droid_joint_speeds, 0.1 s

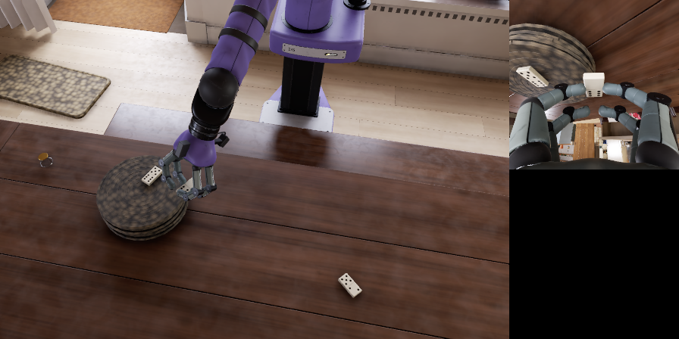R joints 8 54 -7 65 -11 32 -60, 788 -196 106, 44 -29 -85, 53 85 -1, 20, tips 18 -18 130, 18 19 130, -18 14 129, -18 -14 129. Torso joints 472. Camera 1248 53 855, -59 -11 -80, -19 98 0

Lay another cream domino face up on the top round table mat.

[0.69, 0.34, 0.63, -0.75, 0.08, 0.25, -1.08, 0.95, 0.000, 0.000, 0.000, 0.000, 0.000, 0.000, 0.000, 0.000, 0.000, 0.000, 0.000, 0.000, 0.000]
